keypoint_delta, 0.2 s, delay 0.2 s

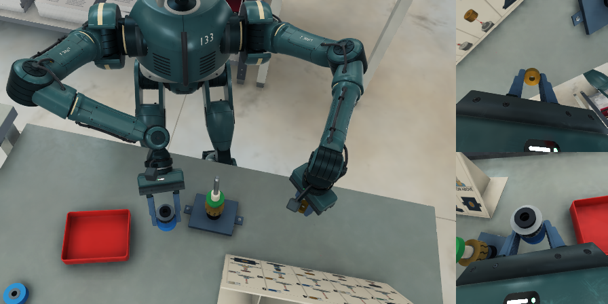R -91 966 407, 15 64 -76, -98 0 -19, 49. L 254 922 434, 0 100 1, -55 -1 84, 29. Base. Camera 1037, 6 84 53, 100 -7 0

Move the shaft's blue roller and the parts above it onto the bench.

R487548496491500497508500501 L500500500505499493495499508 B500500500
